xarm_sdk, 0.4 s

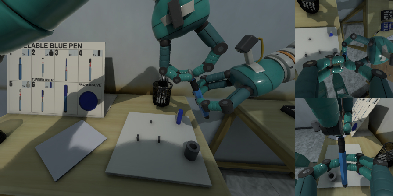R 424 -83 158, 2 85 -52, 100 -2 1, 9, tips 0 -15 130, 12 11 129, -12 11 130. L 421 -65 215, 1 -41 -91, -18 -90 40, 1, tips 0 10 129, 12 -7 130, -12 -8 131. Base. Head 6 32. Camera 197 9 296, 85 9 -52, 10 -99 0
right.set_servo_cartesian([424.5, -83.4, 158.3, 179.1, -58.5, 89.8])
right.set_gripper_position(59)
right.move_thumb(0.0, -14.8, 129.6)
right.move_index(11.5, 10.8, 129.3)
right.move_middle(-11.5, 11.3, 130.2)
left.set_servo_cartesian([421.2, -65.4, 214.8, 156.1, -4.8, -9.0])
left.set_gripper_position(6)
left.move_thumb(0.0, 10.4, 129.4)
left.move_index(11.5, -7.4, 130.4)
left.move_middle(-11.5, -7.9, 130.7)
base.move(0.0, 0.0, 0.0)
head.move(5.8, 31.5)

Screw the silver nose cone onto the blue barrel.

right.set_servo_cartesian([424.4, -83.1, 158.3, 179.1, -58.4, 89.8])
right.set_gripper_position(0)
right.move_thumb(0.0, -6.5, 125.1)
right.move_index(11.5, 3.5, 125.2)
right.move_middle(-11.5, 5.2, 127.2)
left.set_servo_cartesian([421.4, -65.6, 212.7, 156.3, -4.8, -9.0])
left.set_gripper_position(0)
left.move_thumb(0.0, 8.5, 128.3)
left.move_index(11.5, -6.4, 129.9)
left.move_middle(-11.5, -5.5, 129.7)
base.move(0.0, 0.1, 0.0)
